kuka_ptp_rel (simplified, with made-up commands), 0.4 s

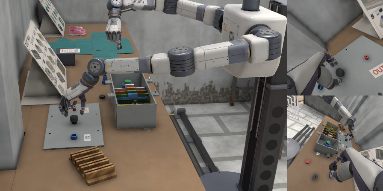R joints 97 59 -94 72 129 -81 -62, 569 -342 199, -12 3 -99, 27 96 0, 11, tips 15 28 125, 15 64 126, 7 45 63, -10 42 56, -22 42 51. L joints 81 5 -92 28 70 -48 31, 807 104 58, -1 0 -100, -100 2 1, 46, tips 15 -16 125, 24 -77 125, 6 -78 126, -10 -40 66, -21 -39 59. Torso joints 655. Base. Camera 792 1525 752, -17 -90 -40, -98 18 3

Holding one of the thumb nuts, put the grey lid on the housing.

R: PTP_REL {A1 -0.02, A2 -0.05, A3 0.00, A4 -0.11, A5 0.02, A6 -0.03, A7 -0.05}
R: GRIP(0.0)
L: PTP_REL {A1 -0.32, A2 -0.35, A3 0.07, A4 -0.69, A5 0.01, A6 0.34, A7 -0.30}
L: GRIP(44.8)
L: SET_thumb({thumb_x -0.1, thumb_y -3.1, thumb_z 0.0})
L: SET_index({index_x 0.0, index_y 2.0, index_z 0.0})
L: SET_middle({middle_x 0.0, middle_y 2.0, middle_z 0.0})
